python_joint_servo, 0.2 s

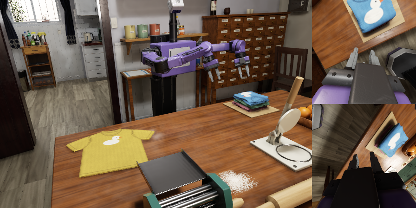R joints 85 18 102 107 28 116 97, 472 37 155, 37 10 -92, 71 61 35, 36. L joints 94 62 94 113 -73 -93 31, 548 232 158, 40 -8 -91, -70 -67 -25, 36. Torso joints 641. Base. Camera 1482 -1022 531, -81 47 -35, 52 85 -5
right.servo_j([1.487, 0.321, 1.788, 1.870, 0.494, 2.024, 1.699])
right.gripper.move(0.036)
left.servo_j([1.641, 1.082, 1.639, 1.966, -1.280, -1.617, 0.540])
left.gripper.move(0.036)
torso.move(0.641)
base.move(0.000, 0.000, 0.000)

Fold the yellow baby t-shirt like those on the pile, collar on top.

right.servo_j([1.520, 0.327, 1.780, 1.875, 0.607, 2.037, 1.506])
left.servo_j([1.683, 1.041, 1.610, 1.898, -1.168, -1.707, 0.752])
torso.move(0.640)
